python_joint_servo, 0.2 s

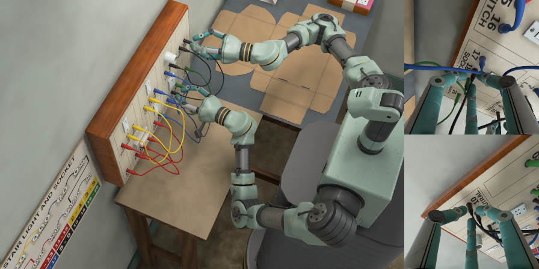R joints 63 51 -59 128 26 -76 -23, 619 -204 348, 98 17 -7, -18 90 -40, 19, tips 0 -18 146, 15 9 146, -15 9 146. L joints 35 -4 -53 99 -14 -76 -49, 620 -94 199, 98 -16 -10, 19 82 54, 20, tips 0 18 147, 16 -9 146, -16 -9 146. Torso joints 366. Base. Camera 155 766 1660, 20 -45 -87, -91 -41 0
right.servo_j([1.097, 0.894, -1.036, 2.239, 0.460, -1.326, -0.406])
right.gripper.move(0.019)
right.move_thumb(0.000, -0.018, 0.146)
right.move_index(0.015, 0.009, 0.146)
right.move_middle(-0.015, 0.009, 0.146)
left.servo_j([0.618, -0.070, -0.926, 1.727, -0.247, -1.331, -0.864])
left.gripper.move(0.020)
left.move_thumb(0.000, 0.018, 0.147)
left.move_index(0.016, -0.009, 0.146)
left.move_middle(-0.016, -0.009, 0.146)
torso.move(0.366)
base.move(0.000, 0.000, 0.000)

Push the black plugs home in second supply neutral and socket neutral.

right.move_index(0.015, 0.009, 0.147)
left.servo_j([0.614, -0.070, -0.926, 1.736, -0.247, -1.337, -0.866])
left.gripper.move(0.021)
left.move_thumb(0.000, 0.019, 0.146)
